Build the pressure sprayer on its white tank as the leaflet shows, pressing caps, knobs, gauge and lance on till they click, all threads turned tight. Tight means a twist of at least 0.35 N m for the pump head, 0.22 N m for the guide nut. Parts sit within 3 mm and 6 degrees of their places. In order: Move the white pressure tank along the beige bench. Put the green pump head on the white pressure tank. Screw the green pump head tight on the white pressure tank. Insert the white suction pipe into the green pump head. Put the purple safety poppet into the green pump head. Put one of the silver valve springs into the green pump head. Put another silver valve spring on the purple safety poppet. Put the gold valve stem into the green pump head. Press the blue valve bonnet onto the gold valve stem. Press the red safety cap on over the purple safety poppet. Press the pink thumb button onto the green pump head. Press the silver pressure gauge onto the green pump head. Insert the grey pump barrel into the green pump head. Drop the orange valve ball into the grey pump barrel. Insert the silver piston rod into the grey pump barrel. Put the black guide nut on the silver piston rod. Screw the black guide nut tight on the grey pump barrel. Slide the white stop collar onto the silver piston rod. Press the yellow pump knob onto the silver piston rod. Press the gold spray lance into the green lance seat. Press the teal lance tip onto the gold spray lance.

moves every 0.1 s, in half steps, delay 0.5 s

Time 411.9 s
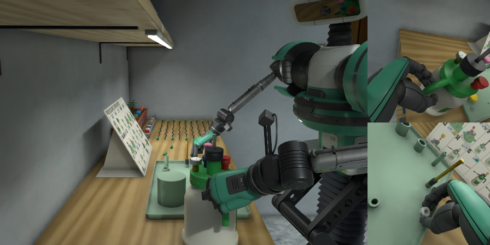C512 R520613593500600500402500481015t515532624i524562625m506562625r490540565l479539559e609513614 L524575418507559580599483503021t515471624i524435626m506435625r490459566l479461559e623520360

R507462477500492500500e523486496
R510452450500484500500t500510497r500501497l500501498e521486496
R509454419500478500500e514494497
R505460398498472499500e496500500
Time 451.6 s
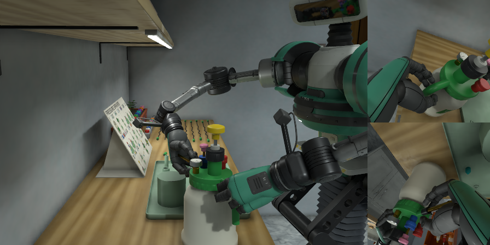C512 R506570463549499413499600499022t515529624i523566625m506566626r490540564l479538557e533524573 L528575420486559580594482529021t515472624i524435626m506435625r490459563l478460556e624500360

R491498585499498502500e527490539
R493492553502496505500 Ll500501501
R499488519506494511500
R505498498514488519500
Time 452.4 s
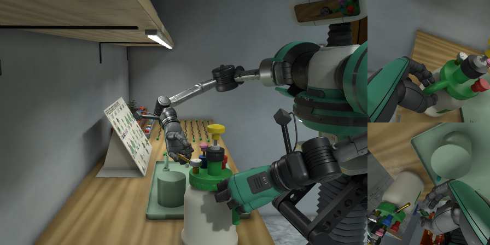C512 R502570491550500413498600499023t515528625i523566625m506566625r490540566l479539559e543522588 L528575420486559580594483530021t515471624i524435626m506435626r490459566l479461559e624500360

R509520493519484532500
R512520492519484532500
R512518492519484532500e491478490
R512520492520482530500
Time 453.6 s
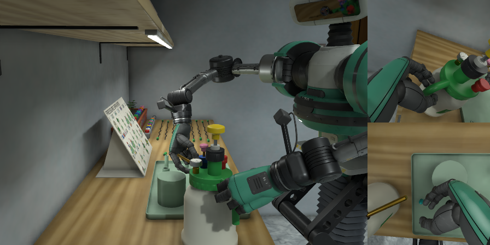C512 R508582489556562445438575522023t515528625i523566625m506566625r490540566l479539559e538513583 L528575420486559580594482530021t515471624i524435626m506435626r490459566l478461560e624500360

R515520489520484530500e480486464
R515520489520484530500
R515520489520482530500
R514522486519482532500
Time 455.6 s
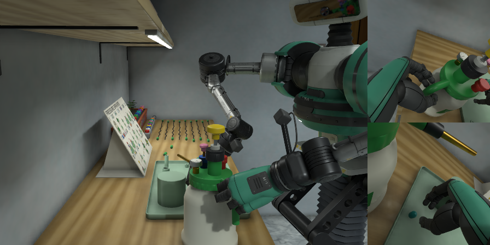C512 R516601482500600499400500504022t515528625i523566625m506566625r490540566l479539559e527512556 L528575420486559580594482529021t515471624i524435626m506435626r490459566l478461560e624500360

R502520501
R500510500e499500491
Re500496496
hold
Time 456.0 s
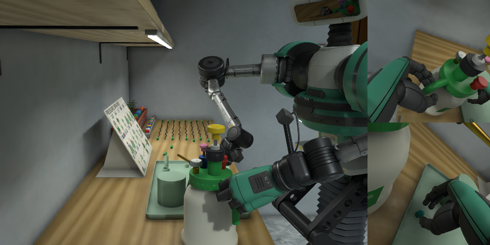C512 R516609481500600500400500504022t515528625i523566625m506566625r490540566l479539559e526518552 L529575420487559580595483528021t515471624i524435626m506435626r490459566l478461560e625500360

hold
hold
Rt500506500i500495500m500495500 Lt500495500i500506500m500506500
hold
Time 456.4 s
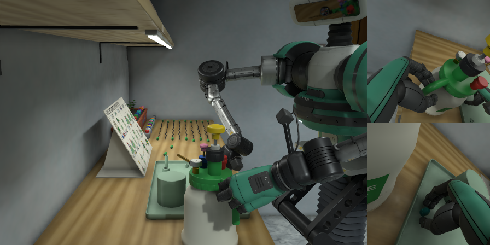C512 R516613481500600500400500504022t515528625i523566625m506566625r490540566l479539559e526519551 L529575420487559580595483528021t515471624i524435626m506435626r490459566l478461560e625500360

Rt500506500i500495500m500495500 Li500501499m500501499
Rt500505500i500495500m500495500 Lt500499500i500503499m500502499
Rt500503499i500498499m500499499 Lt501494498i499505498m500504498r500500499l500499499
Rt501508497i500497498m500498498r500500498l500500499 Lt501489496i499508498m500507497r500500497l501500497
Rt501513495i499495498m500496498r500500497l501500497 Lt501486495i498509497m500508497l501499497
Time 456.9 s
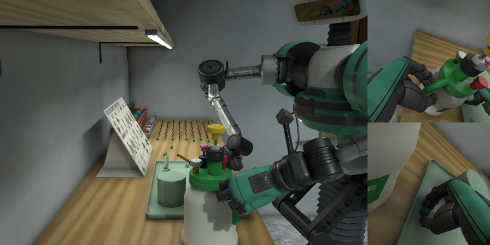C512 R516612481500600500400500504015t515532625i523562626m506562625r490540566l479539559e526519551 L529575420487559580595483528015t515468624i524438626m506439626r490459566l478461560e625500360

Rt501514495i499493498m500494498r500500497 Li499508498m500507498r500500497
R502492501497502497500r500500497l501501497 Lr500500497l501499498
R505476504495504491500i498491497r500500497 Lr500500497l500500498
R506464507489510485500r500500497l500500498 Lr500500497l500500498
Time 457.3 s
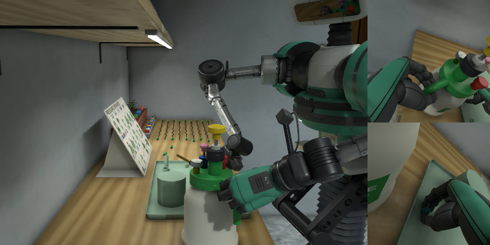C512 R516612481500600500400500504011t515534625i524560625m506560625r490540566l478539559e526519551 L529575420487559580595483528013t515467624i524439625m506440625r490459565l479461558e625500360

R506460511486514477500r500500497l500500498
R507462516482516471500 Lr500499497l500499498
R503462519481516468500r500501497l500501498
R499462519481518468500e520478562
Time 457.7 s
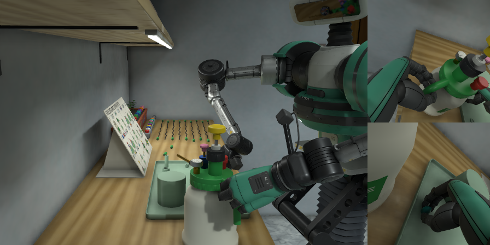C512 R516612481501600499400501505008t516537624i524561625m507559625r490540562l479540556e526519552 L529575420487559580594483528012t515467624i524440625m507441625r490459562l479460555e625500360

R495460517481518468500 Lt502487496r500499498l500499498
R491460518481518468500r499501499l500501499
R486462518482516469500
R482464517482516471500
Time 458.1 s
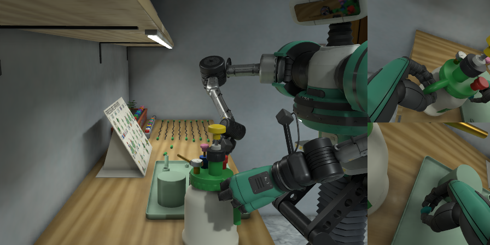C512 R518603483520597486403522514008t516536624i523561625m506559625r490541559l479540553e529514565 L529575420487559580594483528012t515467624i524440625m507441625r490459558l479459553e625500360

R479466515480518470500r500501499
R479468515481518468500
R475468514481518468500
R473470513482516469500
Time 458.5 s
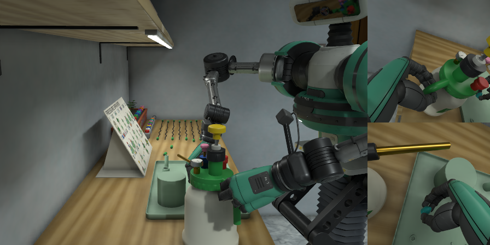C512 R517595486538588470413544521008t516536624i523561625m506559625r490542557l478542551e534511576 L529575420487559580594483528012t515467624i524440625m507441625r490458556l478458551e625500360

R473472513482516469500
R471472512481518468500
R469474511480518470500
R468476511480518470500
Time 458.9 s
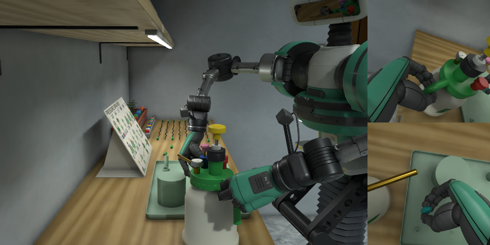C512 R513587488550573454428565524008t516536624i523561625m506559625r490542556l478542551e538512582 L529575420487559580595483528012t515467624i524440625m507441625r490458556l478458551e625500360

R468476509481518468500
R467478508482518469500
R467480506482516469500
R466482503480516470500
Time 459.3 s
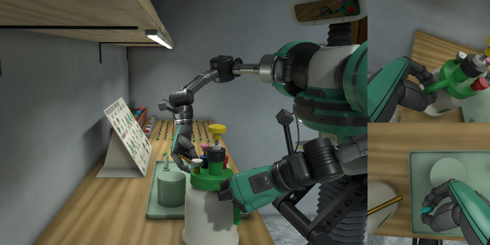C512 R507581490557554439446582522008t516536624i523561625m506559625r490543556l478542551e540514585 L529575420487559580595483528012t515467624i524440625m507441625r490458556l478458551e625500360

R464482503480518470500
R464484498482518471500
R466486493482518469500e488516478
R477492486483516473500e489514480
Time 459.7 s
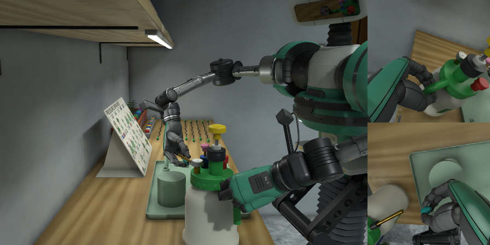C512 R500576491559533426468593516008t516536624i523561625m506559625r490543556l478542551e539518584 L529575420487559580595483528012t515467624i524440625m507441625r490458556l478458551e625500360

R492496482488512482500
R505500483494506489500
R508500486
R506498492
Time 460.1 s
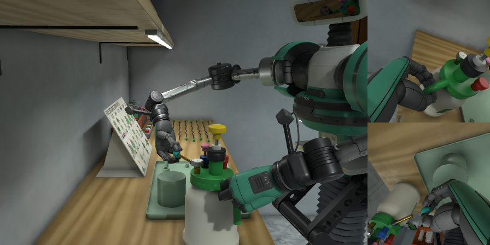C512 R493572490553510416490599506008t516536624i523561625m506559625r490543556l478542551e537522581 L529575420487559580595483528012t515467624i524440625m507441625r490458556l478458551e625500360

Rt501511496
hold
hold
R504496500510502506500
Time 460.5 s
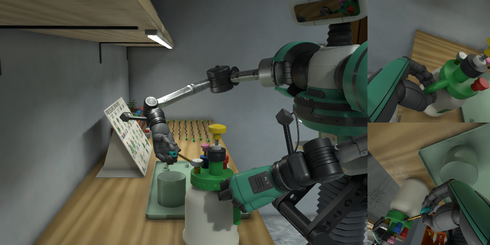C512 R492571487549500413500600500008t516536624i523561625m506559625r490543556l478542551e537523579 L529575420487559580595483528012t515467624i524440625m507441625r490458556l478458551e625500360

R508490497521502513500
R511486494528504516500
R511486494530504517500
R513488495530502517500
R511488494526502515500
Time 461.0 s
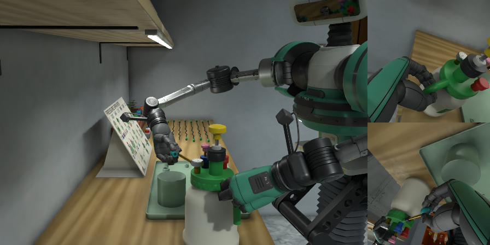C512 R493571486549500413500600500009t515536624i523560625m506559625r490543556l478542551e536523579 L529575420487559580595483528012t515467624i524440625m507441625r490458556l478458551e625500360

R509494493518502509500
R508498490
R506502492
R502502494
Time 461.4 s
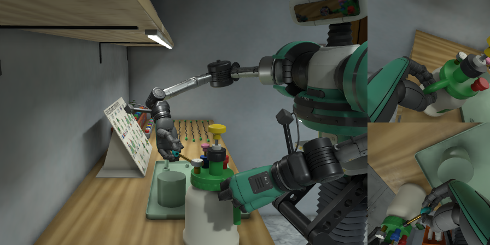C512 R495569485545523414489597520009t515536624i523560625m506559625r490543556l478542551e537515581 L529575420487559580595483528012t515467624i524440625m507441625r490458556l478458551e625500360

R502504496
R503504499496498498500
R502506501486500492500
R500508500474500485500
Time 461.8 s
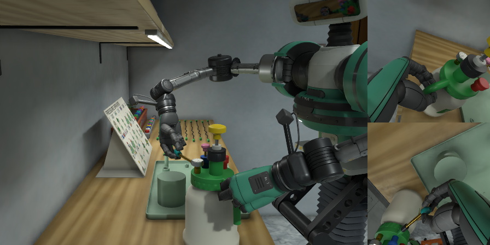C512 R496569484543534416484594530009t515536624i523560625m506559625r490543556l478542551e536513581 L529575420487559580595483528012t515467624i524440625m507441625r490458556l478458551e625500360

R500510500464500481500
R500510500464500481500e506536502
R500506500477500488500
hold
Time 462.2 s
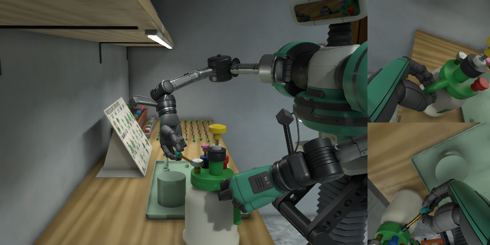C512 R497569484544532416484595528008t516536624i523560625m506558625r490543556l478542551e537514581 L529575420487559580595483528012t515467624i524440625m507441625r490458556l478458551e625500360

Lt503486495i499506498r499499499
R503498499
hold
Rt501519493i498488496m499492496 Lt504478492i498510496m499509495r500500501l500500501
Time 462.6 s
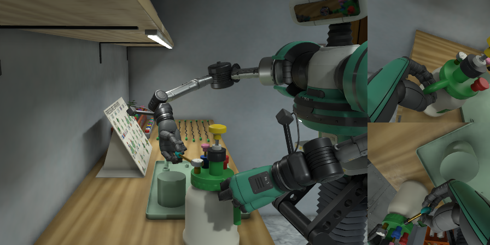C512 R496570484546510412495600509008t515536624i523560625m506558625r490543556l478542551e538520581 L529575420487559580594483528012t515467624i524440625m507441625r490458556l478458551e625500360

Rt502527489i498484494m499488494 Lt505471488i498514495m498513494
R502498496
R506498492 Lt505471487m499513494r500499499l501500500
R507500488m499487494 L499498502i497514495
R510500487t503526488 L498498504t505470487m500512494
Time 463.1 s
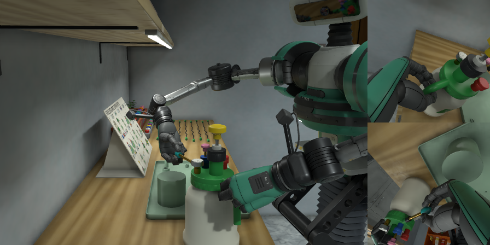C512 R496570484546506412497600505008t515536624i523560625m506558625r490543556l478542551e538521581 L529575420487559580594483528012t515467624i524440625m507441625r490457556l478458551e625500360

R511500485 L497498507
R509500482 L498498510
R510500480 L497498512500500500500
R514500477 L496498516
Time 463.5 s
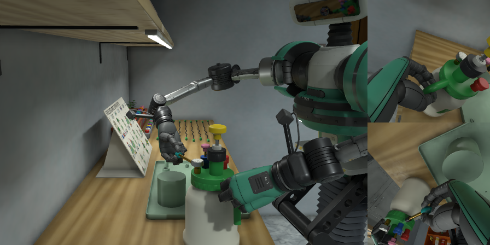C512 R497570483546506412497600505006t515537624i525558625m506558624r490543556l478542551e538521581 L529575420487559580594483528010t515466624i524441625m505442625r490457556l478458551e625500360

R514500477
L499500513
Lt507471487m500508496
hold
